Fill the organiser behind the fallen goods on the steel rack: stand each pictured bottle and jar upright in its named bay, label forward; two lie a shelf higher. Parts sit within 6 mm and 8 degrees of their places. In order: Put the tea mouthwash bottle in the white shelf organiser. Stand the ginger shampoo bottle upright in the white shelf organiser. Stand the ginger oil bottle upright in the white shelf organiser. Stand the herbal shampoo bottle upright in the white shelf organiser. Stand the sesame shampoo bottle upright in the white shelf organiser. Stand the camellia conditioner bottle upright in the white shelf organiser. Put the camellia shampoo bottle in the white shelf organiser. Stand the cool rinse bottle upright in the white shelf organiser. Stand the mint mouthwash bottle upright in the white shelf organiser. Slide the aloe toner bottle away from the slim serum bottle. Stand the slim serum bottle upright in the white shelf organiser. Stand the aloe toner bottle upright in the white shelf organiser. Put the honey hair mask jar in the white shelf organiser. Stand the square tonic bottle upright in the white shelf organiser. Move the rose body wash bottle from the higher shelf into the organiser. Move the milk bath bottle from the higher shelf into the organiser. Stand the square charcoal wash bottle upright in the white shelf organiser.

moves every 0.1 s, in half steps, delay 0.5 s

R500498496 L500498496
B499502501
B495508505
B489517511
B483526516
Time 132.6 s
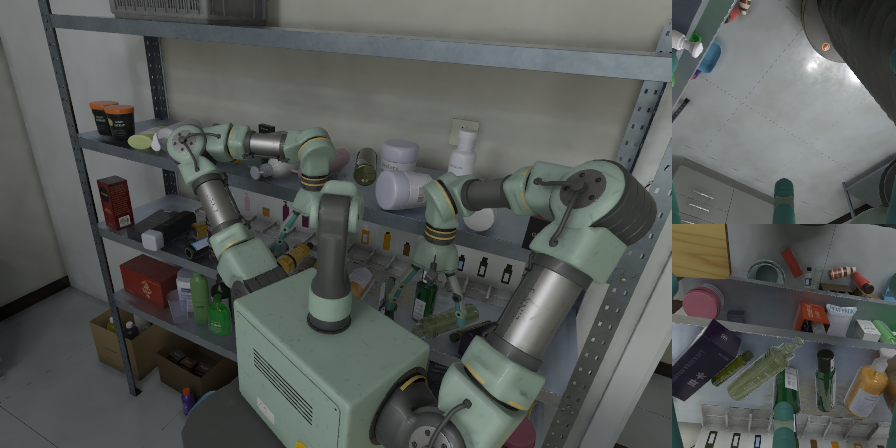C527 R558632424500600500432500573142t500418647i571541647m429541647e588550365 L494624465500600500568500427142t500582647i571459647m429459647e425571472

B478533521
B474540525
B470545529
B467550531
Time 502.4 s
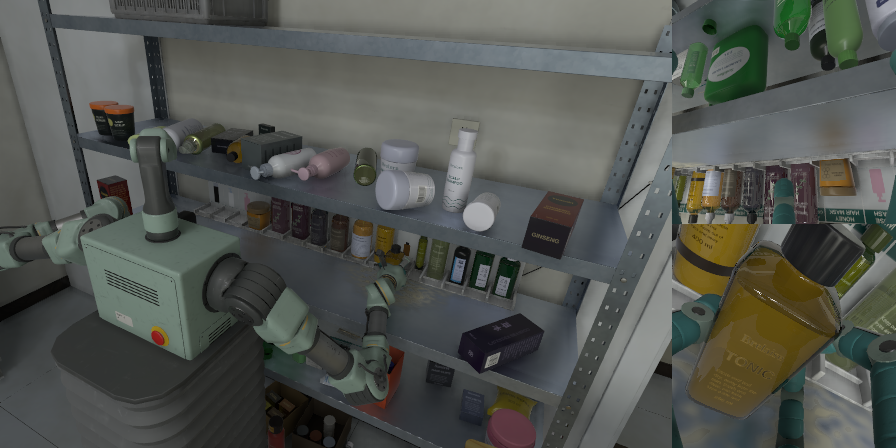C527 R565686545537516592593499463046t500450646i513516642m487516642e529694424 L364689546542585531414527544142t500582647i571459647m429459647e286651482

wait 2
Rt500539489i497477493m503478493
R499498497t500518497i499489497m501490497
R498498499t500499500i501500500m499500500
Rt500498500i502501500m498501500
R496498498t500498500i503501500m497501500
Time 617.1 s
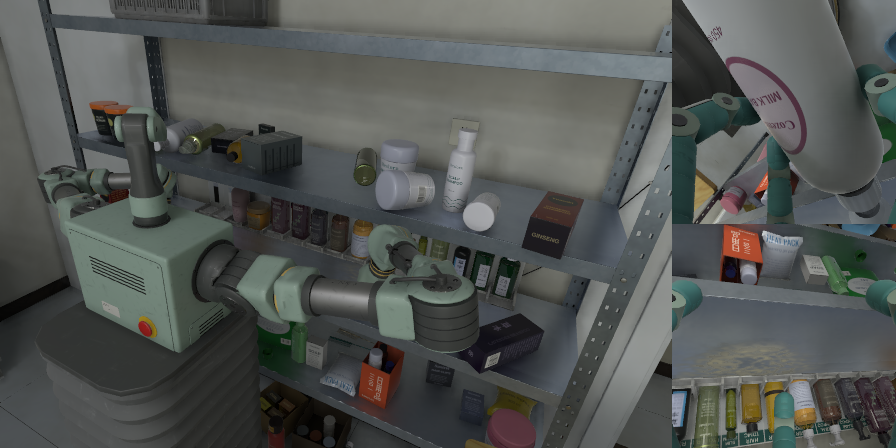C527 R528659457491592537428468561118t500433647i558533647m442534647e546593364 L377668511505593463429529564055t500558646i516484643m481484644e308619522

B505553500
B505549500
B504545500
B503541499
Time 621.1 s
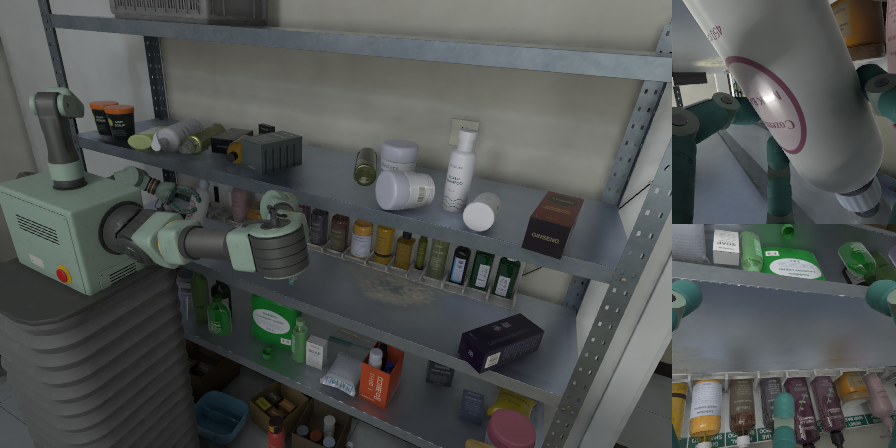C527 R468659494491592537428468562118t500433647i558533647m442534647e482593403 L377665612592539509478530593055t500558646i517484643m481484644e265650568

L513528605528480490500
L525534591523482492500e598534509
L537530567516486494500e596520510
L543518548510490496500e586506512
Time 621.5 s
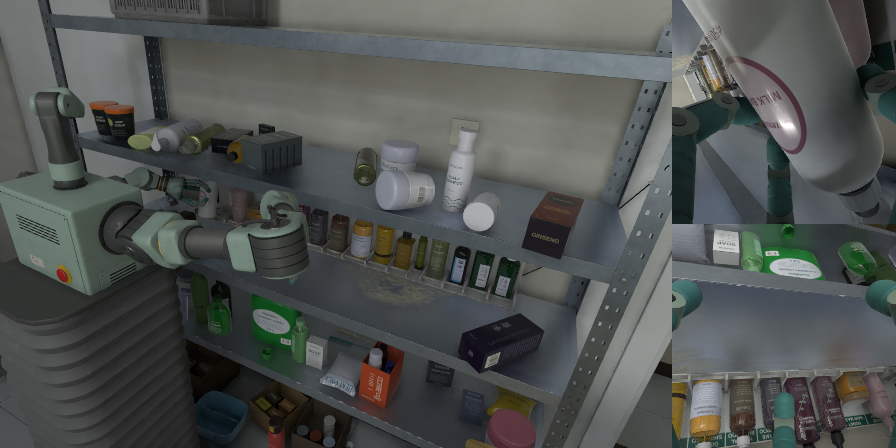C527 R468659495491592537428468562118t500433647i558533647m442534647e482593403 L379665632593528523472516595055t500558646i517484643m481484644e273656569

L536506528
L525498513
hold
L503492499
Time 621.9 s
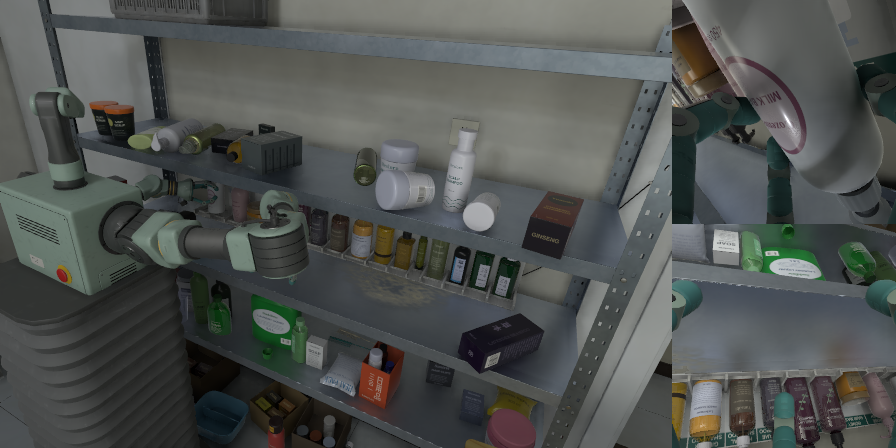C527 R468659495491592537428468562118t500433647i558533647m442534647e482593403 L382671651591519536462503593055t500558646i517484643m481484644e288664570

hold
hold
hold
hold
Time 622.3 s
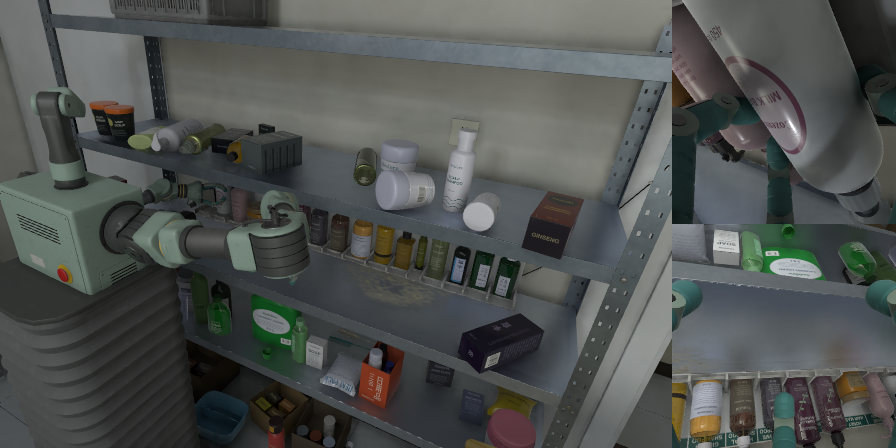C527 R468659495491592537428468562118t500433647i558533647m442534647e482593403 L389673657590516540460501591055t500558646i517484643m481484644e300665571

hold
L497492497
L495490496
hold
hold
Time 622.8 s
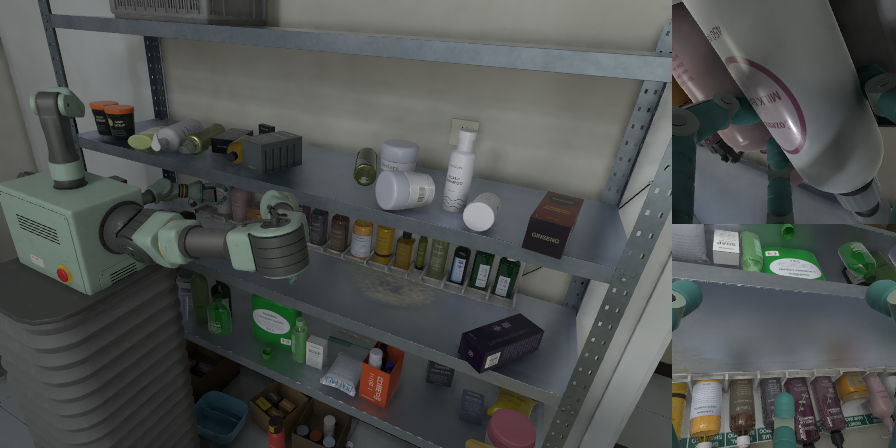C527 R468659495491592537428468562118t500433647i558533647m442534647e482593403 L389673657590516540459501591055t500558646i517484643m481484644e300664572

hold
hold
L498498495
L498500495
L500504496501500498500
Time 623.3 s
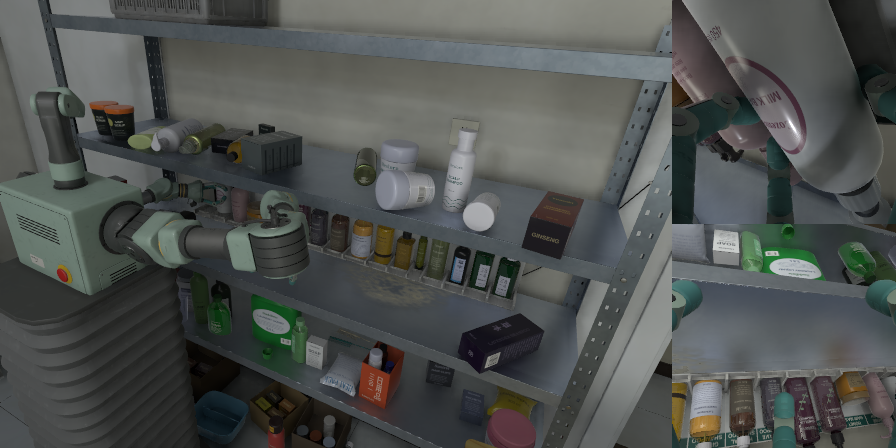C527 R468659494491592537428468562118t500433647i558533647m442534647e482593403 L389673657590516540459501591055t500558646i517484643m481484644e300664572

L500506496
L500508496
L498508495
L497506497
L497506497
L496506498
